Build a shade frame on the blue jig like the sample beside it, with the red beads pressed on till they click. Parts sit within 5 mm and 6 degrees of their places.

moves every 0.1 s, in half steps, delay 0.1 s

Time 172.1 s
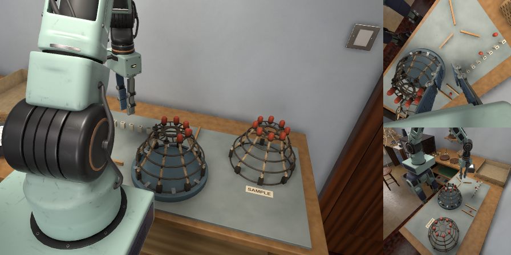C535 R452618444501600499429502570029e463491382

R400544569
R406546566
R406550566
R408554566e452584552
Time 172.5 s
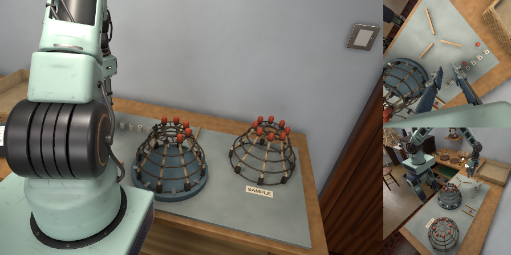C535 R432626457501600499429502570029e454502393

R408558566
R413564563
R420568556
R441568544
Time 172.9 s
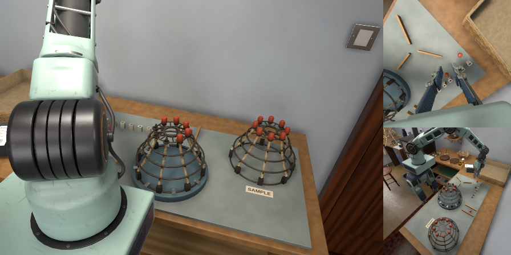C535 R410641473501600498428502570029e439530406

R463562529
R484548516
R497534506
R502520502
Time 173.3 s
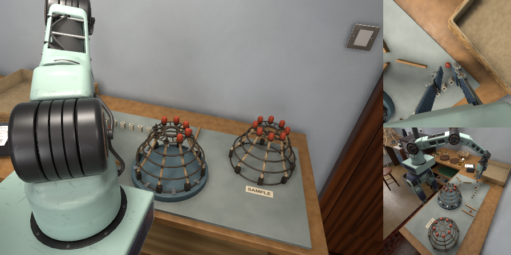C535 R402653478501600499428501570029e435543408

R502512500
hold
hold
hold
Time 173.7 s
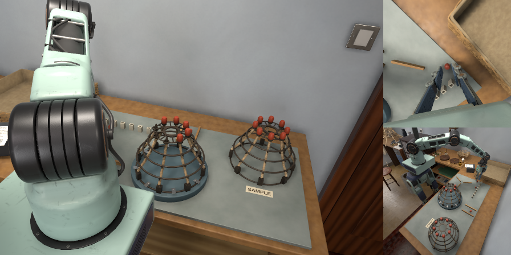C535 R403655478501600500428501570029e435543408

R502508502
R502516504
R502524502
R502528500
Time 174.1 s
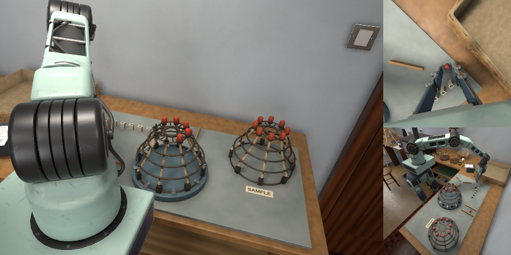C535 R403657478501600500428501570029e435545408

R500522500
R500516500500500500471
hold
hold
